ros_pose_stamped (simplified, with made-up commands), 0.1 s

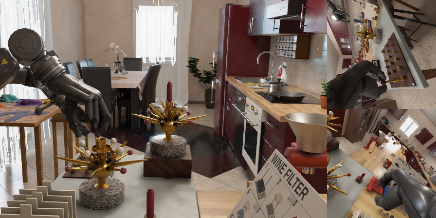R 432 -507 1182, 9 -2 -100, 96 -25 9, 30, tips 15 25 124, 24 69 126, 6 70 125, -10 40 66, -22 39 59. L 448 99 1017, 64 7 -77, -11 99 0, 11, tips 15 -33 124, 24 -58 126, 6 -60 125, -10 -41 60, -21 -40 54. Base. Camera 397 -1275 1391, 26 94 -20, 96 -26 2
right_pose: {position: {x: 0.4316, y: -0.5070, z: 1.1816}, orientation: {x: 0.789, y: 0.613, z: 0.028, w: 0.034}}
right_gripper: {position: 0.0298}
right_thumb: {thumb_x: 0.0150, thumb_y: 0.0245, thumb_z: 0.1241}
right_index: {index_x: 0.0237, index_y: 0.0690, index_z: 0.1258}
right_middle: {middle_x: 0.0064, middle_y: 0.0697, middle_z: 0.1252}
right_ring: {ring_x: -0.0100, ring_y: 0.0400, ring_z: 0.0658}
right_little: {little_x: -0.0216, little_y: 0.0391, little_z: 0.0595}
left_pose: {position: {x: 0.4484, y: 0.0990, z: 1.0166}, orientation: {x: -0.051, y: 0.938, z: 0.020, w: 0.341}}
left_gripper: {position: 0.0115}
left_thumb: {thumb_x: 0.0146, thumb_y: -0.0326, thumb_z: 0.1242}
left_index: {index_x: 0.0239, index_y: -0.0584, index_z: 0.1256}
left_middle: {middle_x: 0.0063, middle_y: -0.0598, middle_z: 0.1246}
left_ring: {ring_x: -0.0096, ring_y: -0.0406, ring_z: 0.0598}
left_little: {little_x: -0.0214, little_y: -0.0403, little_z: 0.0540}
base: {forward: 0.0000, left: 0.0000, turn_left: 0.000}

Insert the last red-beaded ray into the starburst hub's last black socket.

right_pose: {position: {x: 0.4316, y: -0.5072, z: 1.1816}, orientation: {x: 0.789, y: 0.613, z: 0.028, w: 0.034}}
right_gripper: {position: 0.0296}
right_thumb: {thumb_x: 0.0152, thumb_y: 0.0244, thumb_z: 0.1241}
right_index: {index_x: 0.0236, index_y: 0.0693, index_z: 0.1256}
right_middle: {middle_x: 0.0064, middle_y: 0.0695, middle_z: 0.1248}
right_ring: {ring_x: -0.0098, ring_y: 0.0400, ring_z: 0.0659}
right_little: {little_x: -0.0213, little_y: 0.0391, little_z: 0.0596}
left_pose: {position: {x: 0.4474, y: 0.0956, z: 1.0559}, orientation: {x: -0.056, y: 0.938, z: 0.018, w: 0.341}}
left_gripper: {position: 0.0000}
left_thumb: {thumb_x: 0.0156, thumb_y: -0.0396, thumb_z: 0.1222}
left_index: {index_x: 0.0233, index_y: -0.0534, index_z: 0.1244}
left_middle: {middle_x: 0.0063, middle_y: -0.0577, middle_z: 0.1239}
left_ring: {ring_x: -0.0096, ring_y: -0.0411, ring_z: 0.0583}
left_little: {little_x: -0.0210, little_y: -0.0404, little_z: 0.0540}
base: {forward: -0.0001, left: 0.0001, turn_left: 0.000}
